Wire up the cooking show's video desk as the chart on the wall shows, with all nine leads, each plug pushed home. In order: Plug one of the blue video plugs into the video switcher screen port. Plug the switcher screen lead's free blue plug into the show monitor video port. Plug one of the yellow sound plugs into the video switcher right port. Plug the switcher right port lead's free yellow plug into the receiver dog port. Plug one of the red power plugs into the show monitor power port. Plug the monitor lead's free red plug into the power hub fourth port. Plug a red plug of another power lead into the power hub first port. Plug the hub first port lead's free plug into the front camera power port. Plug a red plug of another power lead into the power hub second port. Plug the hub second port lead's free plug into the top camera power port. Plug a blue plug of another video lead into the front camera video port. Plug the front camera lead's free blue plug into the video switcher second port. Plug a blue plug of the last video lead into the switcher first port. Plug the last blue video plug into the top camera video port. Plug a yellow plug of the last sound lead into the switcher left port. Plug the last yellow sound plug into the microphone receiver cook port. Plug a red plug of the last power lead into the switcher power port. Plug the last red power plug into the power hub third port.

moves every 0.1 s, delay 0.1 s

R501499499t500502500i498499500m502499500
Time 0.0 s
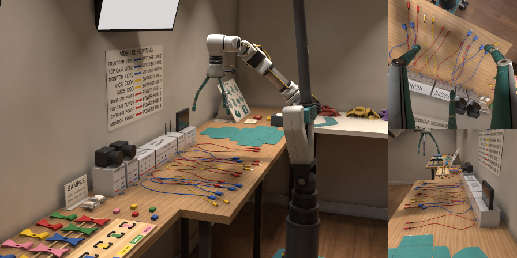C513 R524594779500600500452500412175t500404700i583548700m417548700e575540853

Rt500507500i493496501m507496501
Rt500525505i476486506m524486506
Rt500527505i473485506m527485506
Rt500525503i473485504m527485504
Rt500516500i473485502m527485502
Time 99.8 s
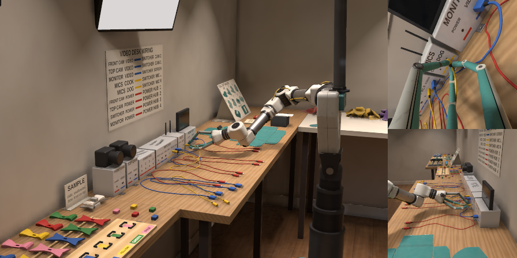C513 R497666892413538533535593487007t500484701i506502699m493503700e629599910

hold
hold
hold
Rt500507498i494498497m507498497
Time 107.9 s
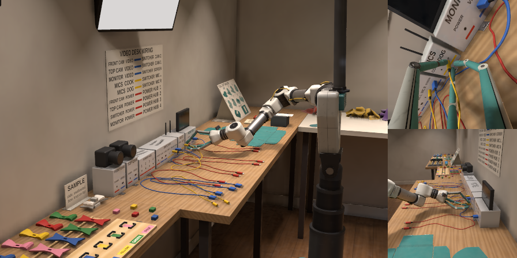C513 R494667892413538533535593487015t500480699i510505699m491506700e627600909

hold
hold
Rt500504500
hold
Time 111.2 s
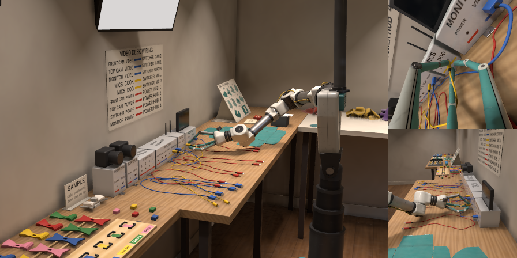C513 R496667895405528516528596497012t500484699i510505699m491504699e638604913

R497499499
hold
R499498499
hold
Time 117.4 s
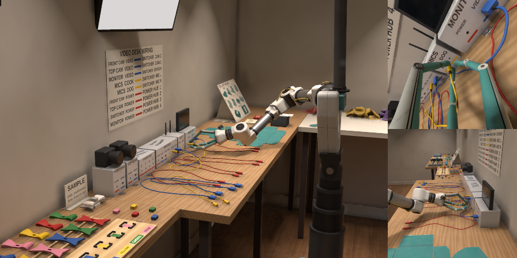C513 R499664892408532521531595493011t500487700i510505699m491506700e637601913

R547483467494536484500
R548487467493541485500e448492479
R546488469493544487500e440498472
R546489470493546490500e439506466
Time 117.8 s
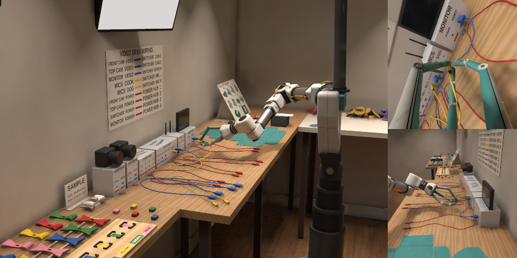C513 R514660885428548550539588472010t500486700i510505699m491506700e629595911

R545491472494546493500e442511463
R544494473494546495500e444499461
R542496475495545497500e443467458
R541497478496546498500e446443456
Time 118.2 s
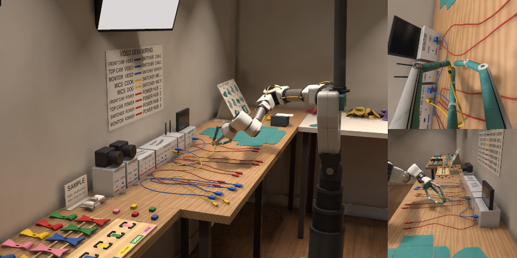C513 R531658878464558573525582448010t500486700i510505699m492506700e610597900

R541498481498547499500e452439454
R541502483498548500500e462453457
R538509485498548500500e471469463
R531519487498543500500e478483470
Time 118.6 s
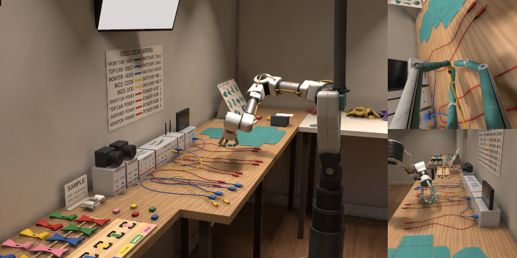C513 R547659873504560580497580440010t500486700i510505699m492506700e594580885

R523527490499536500500e481492473
R514528494499525500500e484494476
R508524496e487493479
R503515498499507501500e493495488
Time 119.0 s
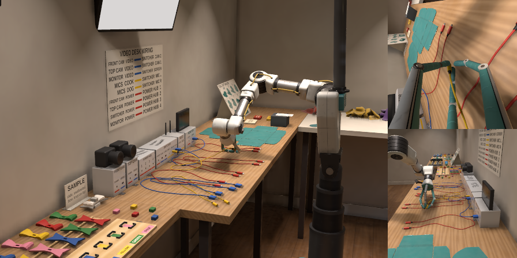C513 R556668870533561572475579445010t500486700i510505699m492506700e587576875

R502507499e497498495
R501502499500501501500e499499498
hold
hold
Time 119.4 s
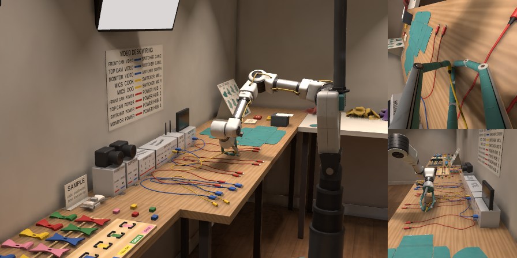C513 R557671870535561571472579445010t500486700i510505699m492506700e585574872

R500499499
Rt500496499i505503500m496502499
hold
Rt500497499i506504500m496502499
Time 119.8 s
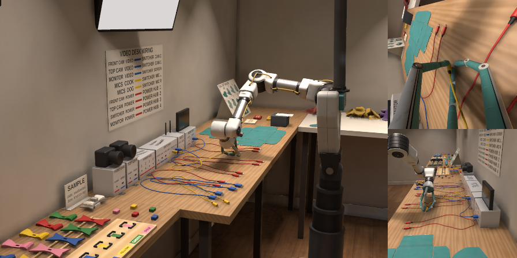C513 R556671870535561571472579445015t500484700i512507699m490506700e585574872

Rt500494500m494504500
Rt500493500m495503501
Rt500492501m497502501
Rt500492501
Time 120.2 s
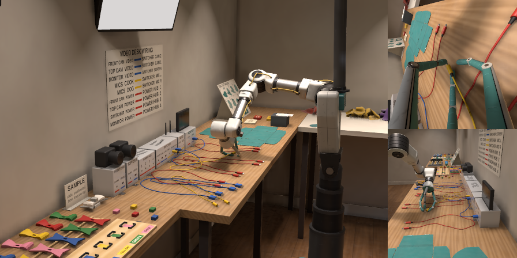C513 R556671870535561571472579445029t500477699i517510699m483510700e585574872

Rt500492500
Rt500493500
Rt500492500m501499500
Rt500492500
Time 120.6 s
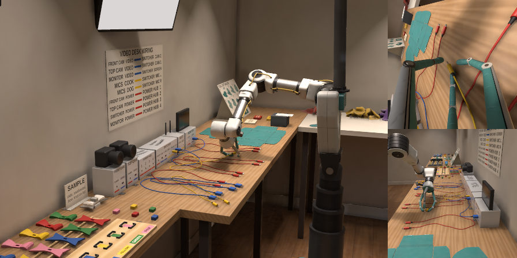C513 R556671870535561571472579445036t500467700i517510699m483511700e585574872

Rt500492500
hold
hold
hold
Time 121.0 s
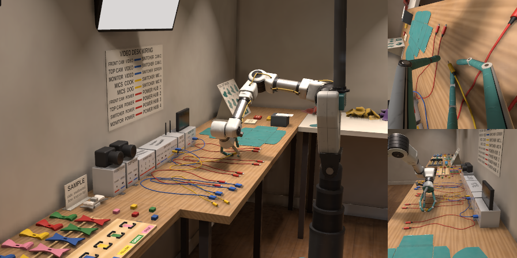C513 R556671870535561571472579445041t500458700i517510700m484510700e585574872

hold
hold
R501499499499500500500t500501500m499500500
R501497499495500503500t500502500
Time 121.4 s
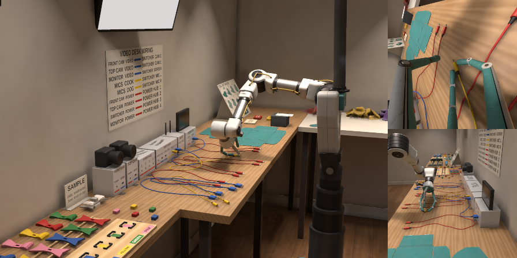C513 R556671870535561571472579445041t500457700i517510699m484510700e585574872

R502495500488500506500
R503492503477501512500m500500499
R503489505468502517500m500500499
R501485507461506521500
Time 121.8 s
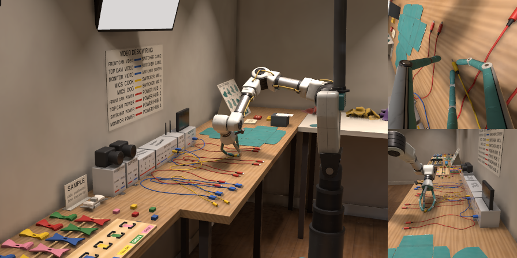C513 R556671869530574560466567434040t500459700i517510699m483510700e590571879

R499484508460509523500
R495485508464513523500e581502559
R493489508469516521500
R492492506477516517500
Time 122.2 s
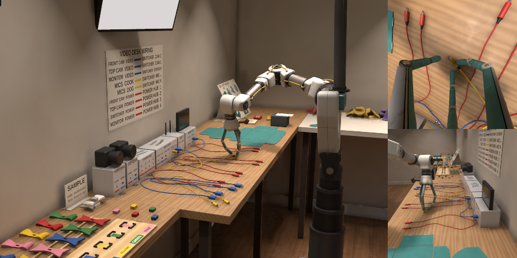C513 R555668870512597520447524419040t500459700i517510699m483510699e615569902

R494495503484513512500
R496497501491509507500
hold
R499499499499502501500
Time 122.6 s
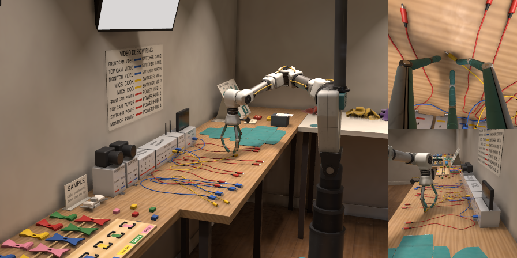C513 R552667870501600501434502425040t500459700i517510699m483510699e629571910

hold
hold
hold
R502499495500503500500
R503499491500507500500
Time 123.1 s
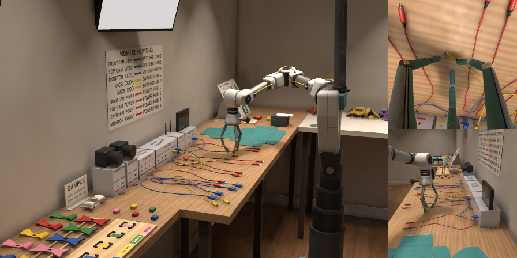C513 R552667870500600501433501426040t500459700i517510699m483510699e630571911

R503499489500509500500
R503499489500509500500
R502499492
R502499495500504500500
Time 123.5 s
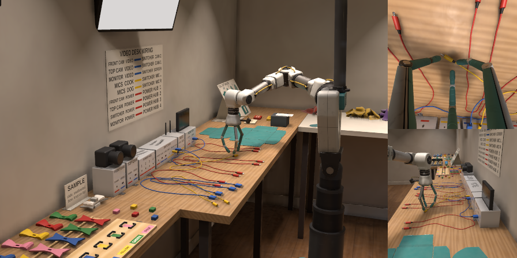C513 R552667867500600501427501432040t500459700i517510699m483510699e630571910

hold
hold
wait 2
R501503498
R501508497500501499500
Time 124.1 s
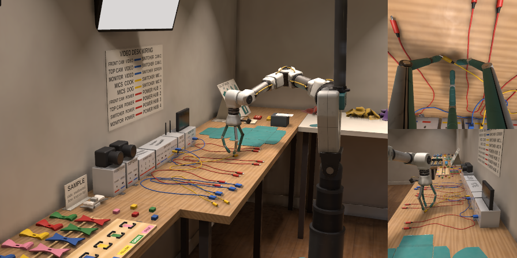C513 R553667867500600501425501434040t500459700i517510699m483510699e629572910

R501510497
R500509498
R500506499
R501505499
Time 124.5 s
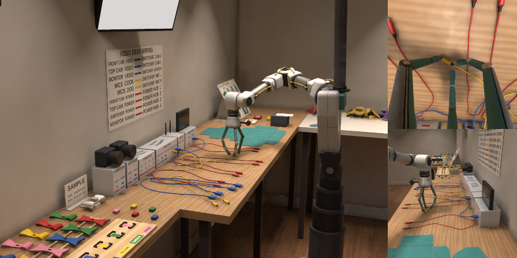C513 R553670866501600501425501434040t500459700i517510699m483510699e628573910

R502503500
R502503500
Rt500501499
R502500499t500502499
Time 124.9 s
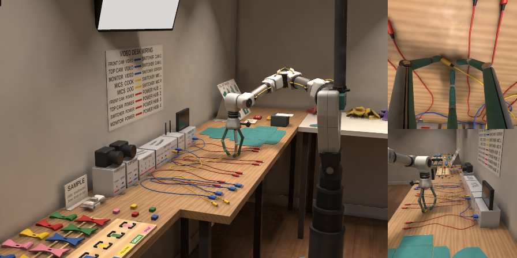C513 R553672867501600501425501434040t500459700i517510699m483510699e628574910

hold
hold
hold
Rt500500501
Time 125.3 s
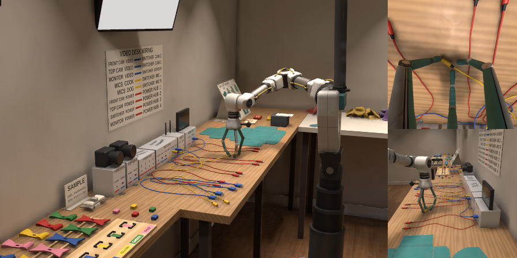C513 R553672867501600501425502434040t500461699i517510699m483510699e629574910

Rt500499501i496498501m504498501
hold
Rt500499501i495497501m504497501
Rt500499500i494496500m506496500
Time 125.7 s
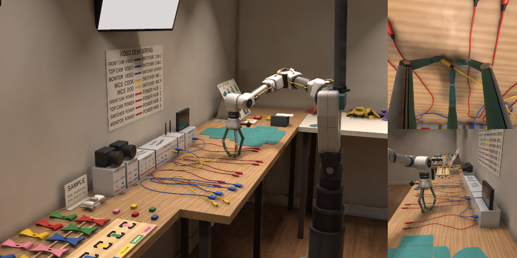C513 R553672867501600501425502434036t500460700i514508700m486509700e629574910

Ri493496499m506496499
Rt500500499m506497499
Rt500501498
Rt500501499
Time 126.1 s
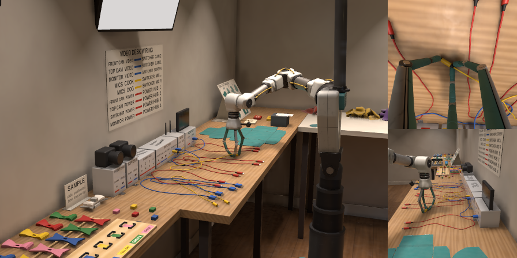C513 R553672867501600501425502434026t500459700i507504700m492504700e629574910

Ri498499499m502499499
Rt500500501i497498499m503498499
Ri496498499m504497499
Ri496498499
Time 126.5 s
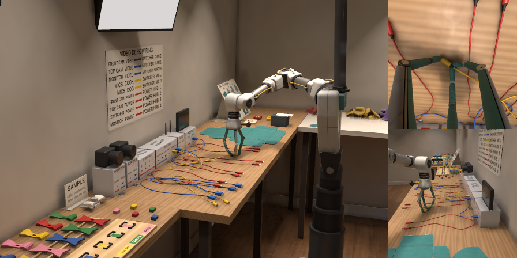C513 R553672867501600501425501434023t500460699i506503699m494503699e629574910

hold
Rt500502500i499500500m500501500
Ri501501500m500501500
R499499498504501496500t500502500m500501500
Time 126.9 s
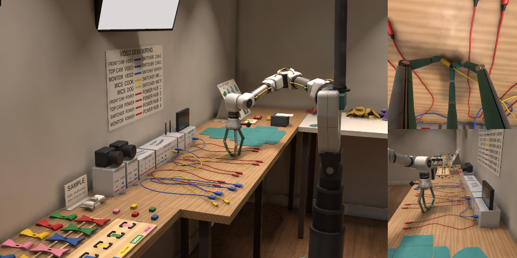C513 R553672867501600501425502434021t500460699i505502699m495502699e629574910

R498499497511503487500
R496499495519505478500
R494499494524507470500t500499500e417488443
R495500494526506467500
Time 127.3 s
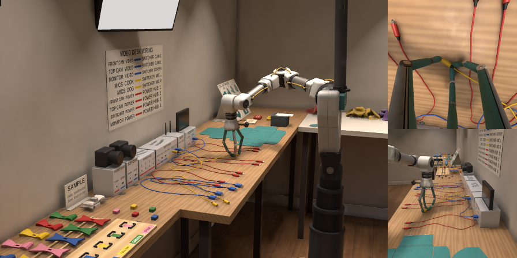C513 R554672867512599509424516437022t500461699i506503699m494503700e619572905

R496500495526504467500
R498501495521502473500
R499500497514501483500
hold
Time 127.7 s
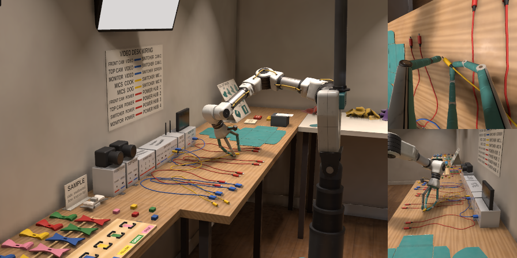C513 R554672867547582533434557451022t500460699i506503699m494503700e593573884

hold
hold
R501499499
hold
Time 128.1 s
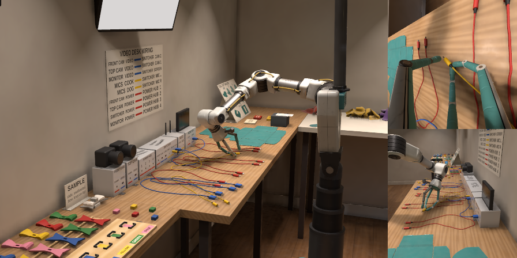C513 R555671868552576538438565455022t500460699i506503699m494503700e590575879

Rt500508500
Rt500505501
Rt500505501
Rt500505501
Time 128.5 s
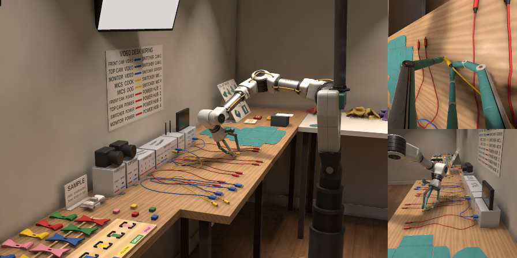C513 R555671868552576538438565455019t500466700i506503699m494503700e590575879

Rt500506500
Rt500507500
Rt500507500
Rt500507500
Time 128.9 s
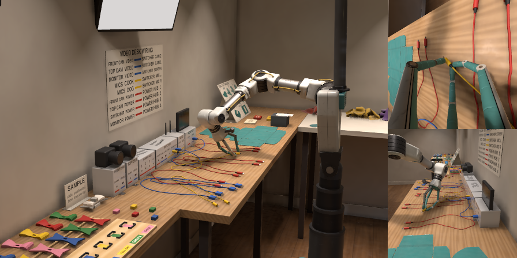C513 R555671867552576538438564455013t500474701i506503699m494503700e590575879

Rt500507500
Rt500508499
Rt500508499
Rt500509498i499499500
